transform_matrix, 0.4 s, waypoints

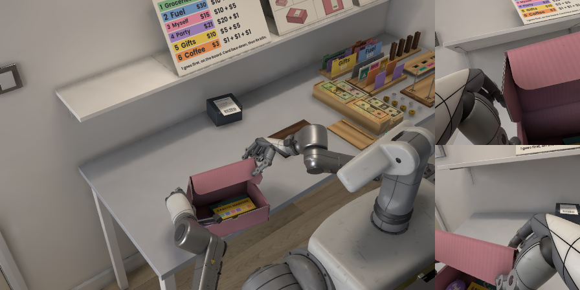R 625 -94 178, 8 65 -75, 100 -4 8, 20, tips 15 27 133, 17 80 135, 7 47 73, -11 44 65. L 660 124 105, 50 -40 -76, -85 -8 -52, 35, tips 13 -15 130, 16 -87 135, 7 -47 80, -11 -43 71. Base. Camera -291 568 1198, 67 -40 -63, -53 -85 -3
right matrix: -0.017 0.996 0.085 0.625 0.758 -0.043 0.651 -0.094 0.653 0.075 -0.754 0.178; gripper: 0.020; thumb: 0.015 0.027 0.133; index: 0.017 0.080 0.135; middle: 0.007 0.047 0.073; ring: -0.011 0.044 0.065
left matrix: -0.146 -0.851 0.505 0.660 -0.912 -0.082 -0.403 0.124 0.384 -0.519 -0.763 0.105; gripper: 0.035; thumb: 0.013 -0.015 0.130; index: 0.016 -0.087 0.135; middle: 0.007 -0.047 0.080; ring: -0.011 -0.043 0.071
base: 0.000 0.000 0.000

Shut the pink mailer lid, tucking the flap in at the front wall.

right matrix: -0.011 0.997 0.074 0.625 0.759 -0.040 0.650 -0.093 0.651 0.063 -0.757 0.173; gripper: 0.023; thumb: 0.014 0.023 0.133; index: 0.017 0.079 0.135; middle: 0.007 0.047 0.074; ring: -0.011 0.045 0.066
left matrix: -0.144 -0.849 0.509 0.661 -0.914 -0.083 -0.398 0.124 0.380 -0.522 -0.764 0.100; gripper: 0.046; thumb: 0.011 -0.005 0.131; ring: -0.011 -0.043 0.072
